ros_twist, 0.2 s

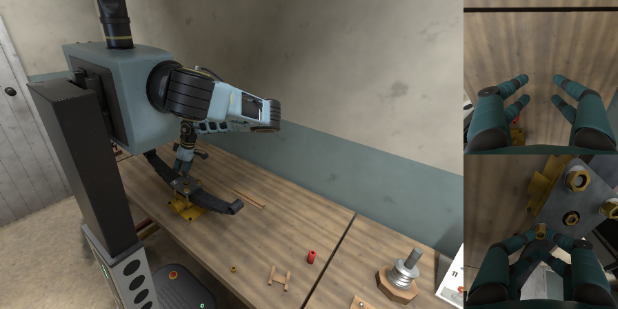R 233 60 151, -13 21 -97, -86 -51 0, 10, tips 18 -14 130, 19 13 130, -19 3 127, -19 -6 128. L 366 427 158, 0 -1 -100, 100 -1 0, 36, tips 19 26 131, 19 -26 131, -19 -26 131, -19 25 131. Base. Camera -245 -627 740, 64 56 -52, 66 -75 2

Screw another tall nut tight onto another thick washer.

right_twist: {linear: {x: 0.012, y: 0.007, z: 0.000}, angular: {x: -0.01, y: 0.01, z: -0.64}}
right_gripper: {position: 0.000}
right_thumb: {thumb_x: 0.000, thumb_y: 0.000, thumb_z: 0.000}
right_index: {index_x: 0.000, index_y: 0.000, index_z: 0.000}
right_middle: {middle_x: 0.000, middle_y: 0.000, middle_z: 0.000}
right_ring: {ring_x: 0.000, ring_y: 0.000, ring_z: 0.000}
left_twist: {linear: {x: 0.000, y: 0.000, z: 0.000}, angular: {x: 0.00, y: 0.00, z: 0.00}}
left_gripper: {position: 0.036}
left_thumb: {thumb_x: 0.000, thumb_y: 0.000, thumb_z: 0.000}
left_index: {index_x: 0.000, index_y: 0.000, index_z: 0.000}
left_middle: {middle_x: 0.000, middle_y: 0.000, middle_z: 0.000}
left_ring: {ring_x: 0.000, ring_y: 0.000, ring_z: 0.000}
cmd_vel: {linear: {x: 0.000, y: 0.000}, angular: {z: 0.00}}
